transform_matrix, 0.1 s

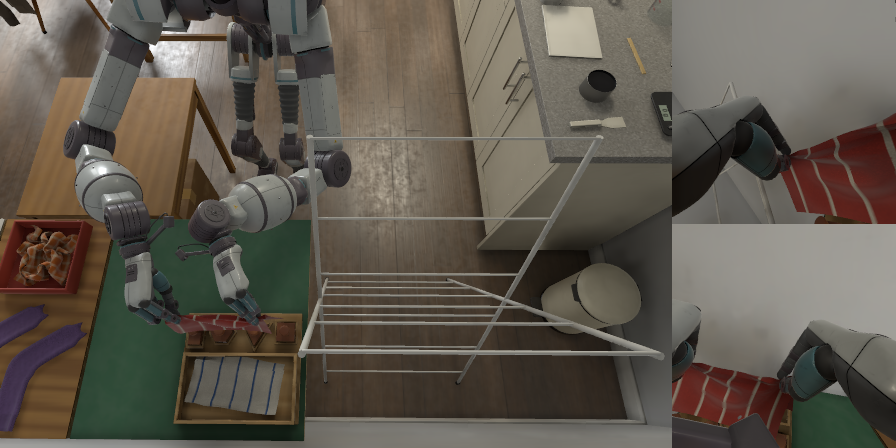R 934 -11 230, 44 46 -77, 88 -5 47, 0, tips 14 48 152, 25 62 154, 9 56 78. L 919 179 231, 54 46 -71, -61 -37 -70, 0, tips 18 -44 152, 25 -62 154, 9 -56 78. Base. Camera 1060 394 1210, -37 -4 -93, -9 100 -1
right matrix: -0.175 0.882 0.438 0.934 0.884 -0.055 0.464 -0.011 0.433 0.468 -0.770 0.230; gripper: 0.000; thumb: 0.014 0.048 0.152; index: 0.025 0.062 0.154; middle: 0.009 0.056 0.078
left matrix: 0.582 -0.608 0.540 0.919 -0.809 -0.367 0.459 0.179 -0.081 -0.704 -0.706 0.231; gripper: 0.000; thumb: 0.018 -0.044 0.152; index: 0.025 -0.062 0.154; middle: 0.009 -0.056 0.078
base: 0.000 0.000 0.000

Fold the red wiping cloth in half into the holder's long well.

right matrix: -0.171 0.887 0.430 0.974 0.881 -0.058 0.469 0.003 0.440 0.459 -0.772 0.206; thumb: 0.022 0.057 0.149; index: 0.027 0.050 0.149
left matrix: 0.574 -0.616 0.540 0.957 -0.815 -0.369 0.446 0.195 -0.076 -0.696 -0.714 0.208; thumb: 0.022 -0.054 0.149; index: 0.028 -0.049 0.149
